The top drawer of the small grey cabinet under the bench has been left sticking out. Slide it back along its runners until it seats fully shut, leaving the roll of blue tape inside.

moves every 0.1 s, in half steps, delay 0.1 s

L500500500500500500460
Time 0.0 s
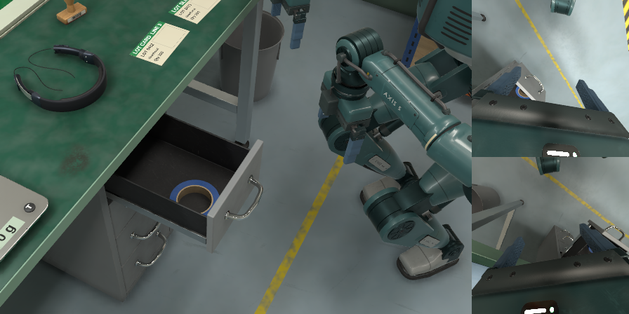C550 R535708518500600500531500405110e540663592 L557709440500600501532500405110e603663380

L494512500499504509460
L484530502497510522460
L478544504498512530460
L476548504499512532460
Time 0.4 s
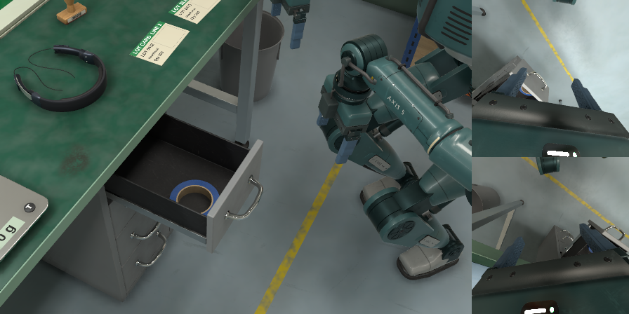C550 R535708518500600500531500405110e540663592 L555714441489599500527503404085e604665380

L473550503499514532460
L472550504497514533460
L472548506497514533460
L473546507497514533460
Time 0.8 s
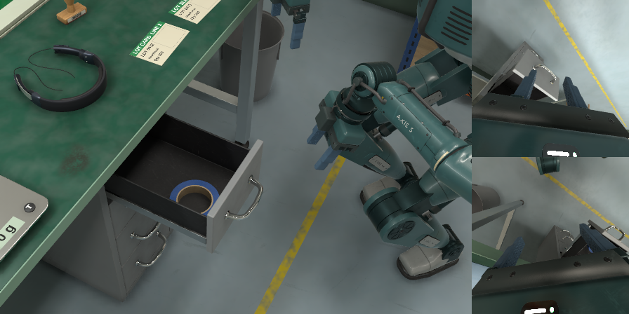C550 R535708518500600500531500405110e540663592 L549725442465594501516507402049e608671378

L470546506499514532460
L468546507499514532464
L467546508497514533500
L465544510497514533500e512536504
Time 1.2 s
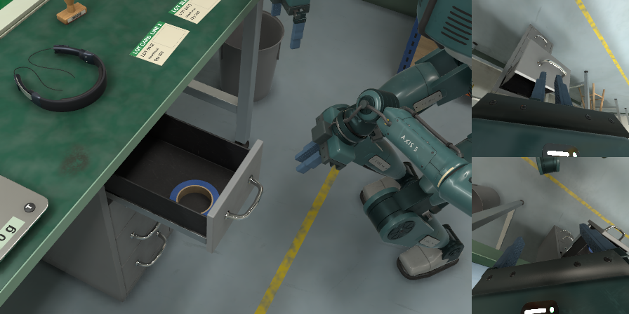C550 R535708518500600500531500405110e540663592 L542735443443582504504508400013e612679377

L463542511499514532500e510536509
L460540514499514532500e510542511
L459536515497514535500e508546516
L457530517497512535500
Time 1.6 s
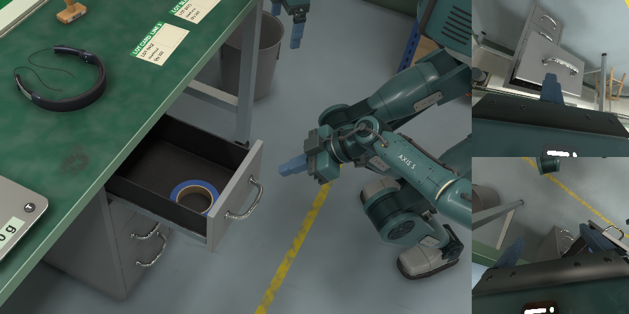C550 R535708518500600500531500405110e540663592 L533744446425566510491506401000e615688379

L455522518499512532500
L457516517499514532500
L464510517498510524500
L465504516500504511500
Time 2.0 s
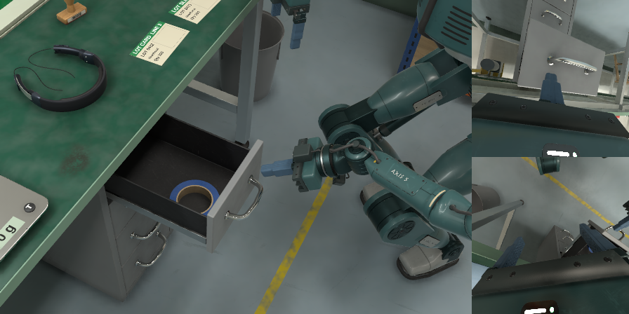C550 R535708518500600500531500405110e540663592 L524749450413546518481501402000e616698384

L462500518
L458498519
L445500526
L430500531e440500540
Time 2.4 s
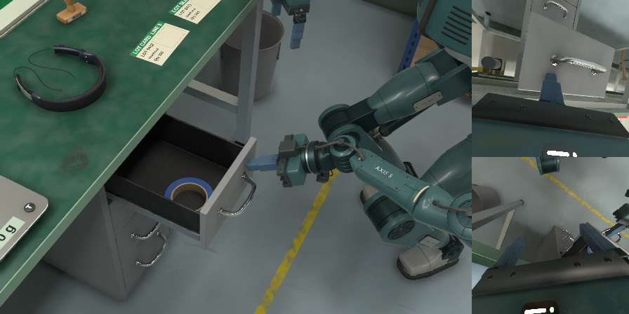C550 R535708518500600500531500405110e540663592 L516749455412544518480500402000e611701388

L420500537e433496549
L416500538e433498557
L414500539e438498564
L413500541e440496570
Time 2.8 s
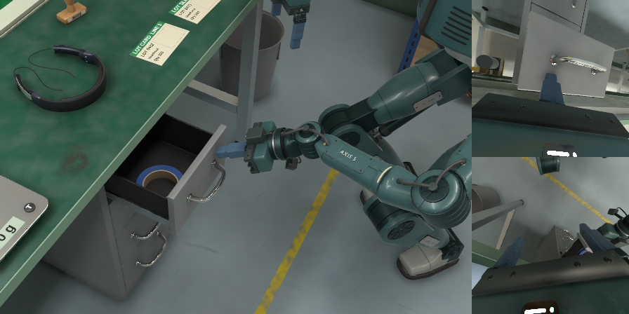C550 R535708518500600500531500405110e540663592 L498749464412544518480500402000e597701399

L413500541e442492576
L415500541
L418500539
L422502538
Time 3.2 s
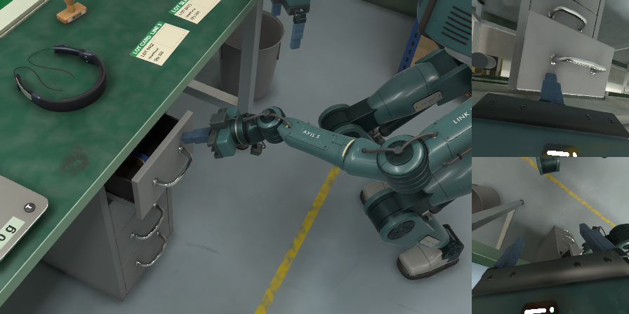C550 R535708518500600500531500405110e540663592 L478749473412544518480500402000e584700416

L431502533
L444502528
L460502520
L473502514
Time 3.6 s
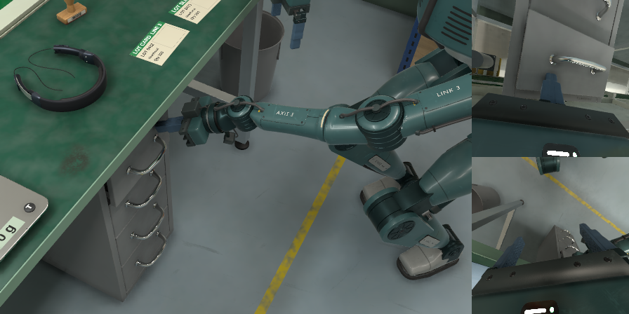C550 R535708518500600500531500405110e540663592 L464749480412544518480500402000e576697438

L485498505
L494498502
hold
hold
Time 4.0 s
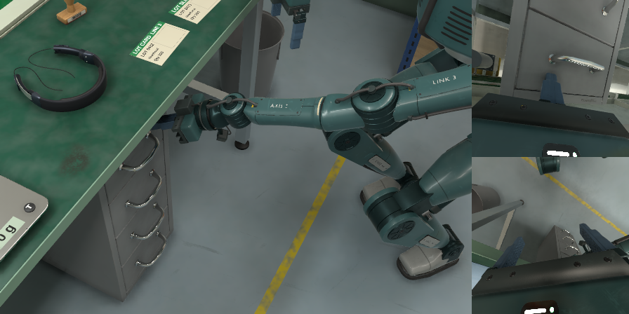C550 R535708518500600500531500405110e540663592 L461748482412544518480501402000e575695448

hold
hold
L516502492500500500540
L535502484500500500540
L549500472500500500540e519512398
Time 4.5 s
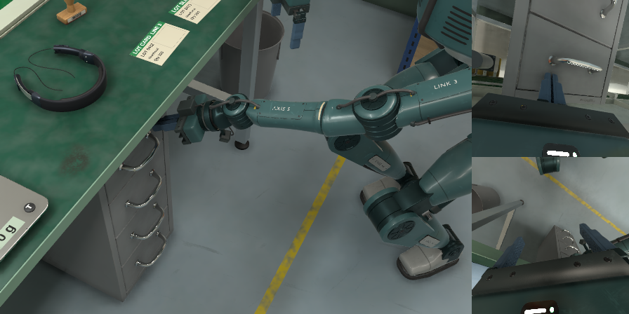C550 R535708518500600500531500405110e540663592 L464749480412544518480500402006e575696444

L565500469500500500540e529512395
L580500461500500500540e541514392
L585500459500500500540e548514401
L580500461500500500540e547510418
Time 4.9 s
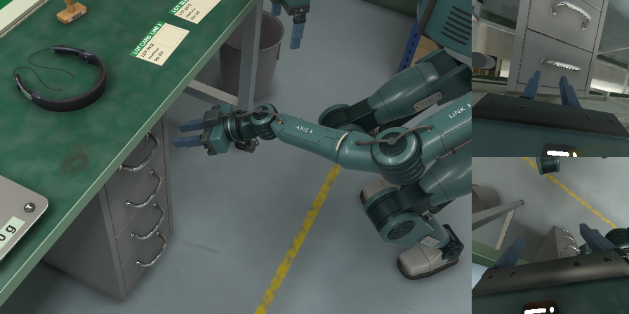C550 R535708518500600500531500405110e540663592 L479748473412544518480500402042e582699421

L568502465500500500540
L553504475500500500540
L535502484500502500540
L516500492500502500536
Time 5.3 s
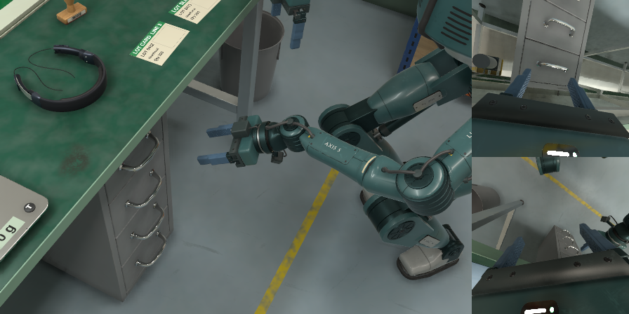C550 R535708518500600500531500405110e540663592 L493749466412544518480500402078e591701406

L506502498
L500502500
hold
hold
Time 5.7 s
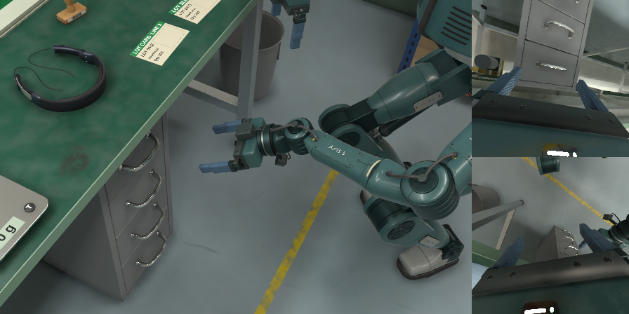C550 R535708518500600500531500405110e540663592 L495749465412544518480500402110e593701404

hold
hold
hold
hold
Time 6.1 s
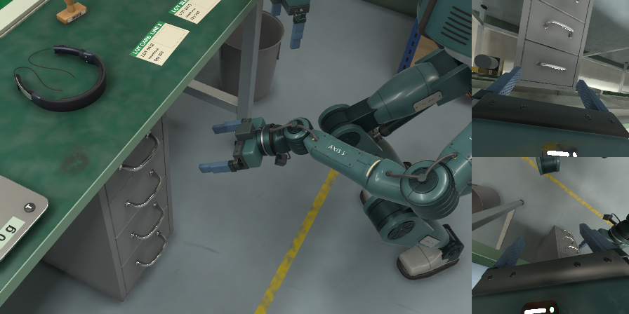C550 R535708518500600500531500405110e540663592 L494749465412544518480500402110e593701404

hold
hold
hold
hold
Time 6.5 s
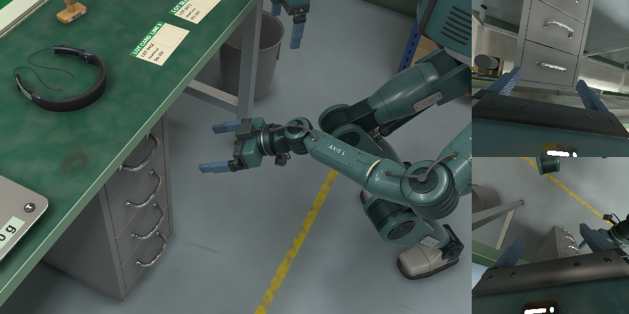C550 R535708518500600500531500405110e540663592 L494749465412544518480500402110e593701404

done
